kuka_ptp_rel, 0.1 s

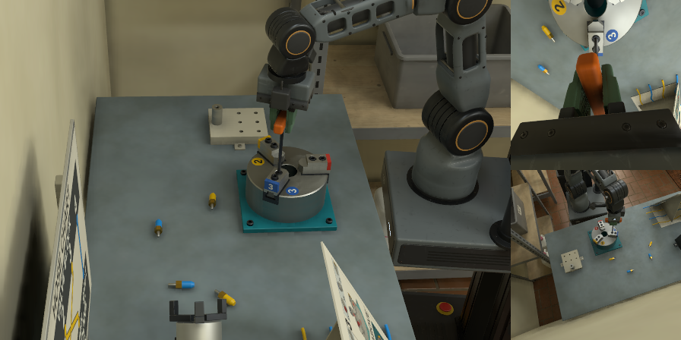R joints -24 6 96 0 79 127, 428 167 236, 0 0 -100, -97 22 0, 17. Torso joints 442. Base. Camera 469 1470 1162, 0 -78 -63, -100 -4 5

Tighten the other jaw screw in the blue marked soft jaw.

PTP_REL {A1 -0.10, A2 0.05, A3 -0.93, A4 -0.19, A5 1.05, A6 -10.70}
GRIP(0.2)
